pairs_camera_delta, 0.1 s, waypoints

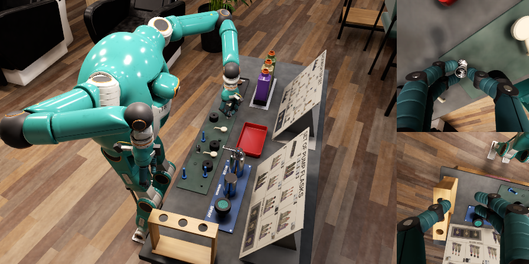R -149 133 988, -1 73 68, 5 -68 73, 36, tips 0 -27 145, 12 26 147, -12 26 147. L 145 -95 1594, 1 72 70, -82 41 -40, 10, tips 0 14 145, 12 -16 147, -12 -11 146. Base. Camera 1866, 0 -73 -69

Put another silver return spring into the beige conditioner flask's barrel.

R: position x=+1 y=+0 z=+0 grip=+1 thumb thumb_x=+0 thumb_y=+0 thumb_z=+0 index index_x=+0 index_y=+0 index_z=+0 middle middle_x=+0 middle_y=-1 middle_z=+0 | L: grip=-10 thumb thumb_x=+0 thumb_y=-3 thumb_z=-1 index index_x=+0 index_y=+3 index_z=-1 middle middle_x=+0 middle_y=+2 middle_z=-1 | base forward=+0 left=+0 turn_left=+0.0
